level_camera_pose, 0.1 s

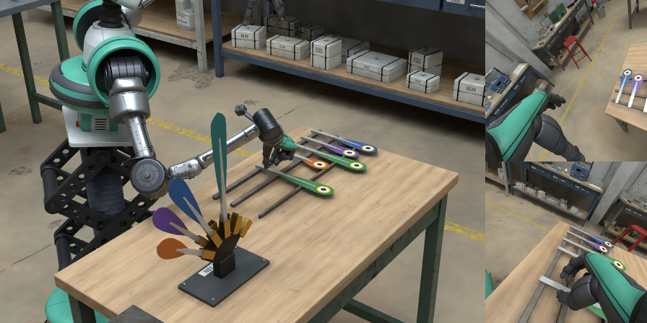R 42 970 1776, -23 96 18, 64 1 76, 21, tips 15 29 125, 24 65 125, 7 65 125, -10 41 66, -21 39 60. L 37 664 2137, 0 100 0, -96 0 -29, 96, tips 15 12 123, 21 -106 124, 4 -106 125, -13 -107 122, -28 -104 102. Base. Camera 1015, -2 48 88, 100 4 0
R511743694477596518564501576021t500500500i500500500m500500500r500500500l500500500 L509666784500600500404500471096t500500500i500500500m500500500r500500500l500500500 B500500500

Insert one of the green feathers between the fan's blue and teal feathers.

R511747694477596518564501576011t500506500i500495500m500495500l501500499
